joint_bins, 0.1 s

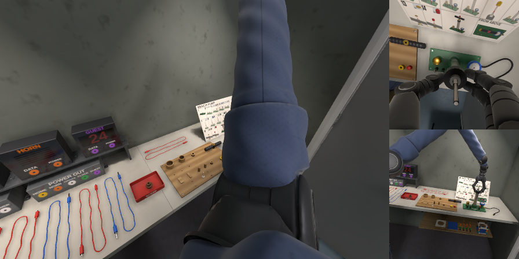R joints -24 138 -73 90 16 41 -141, 284 -1028 203, 1 0 -100, -26 -96 0, 40, tips 0 -31 176, 15 32 178, -15 30 178. Torso joints 654. Base. Head -57 33. Camera 101 -84 700, 45 -70 -55, -84 -54 0

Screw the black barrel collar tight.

135 126 131 128 115 129 160 42 128 128 128 128 128 128 128 128 128 128 128 128 128 128 128
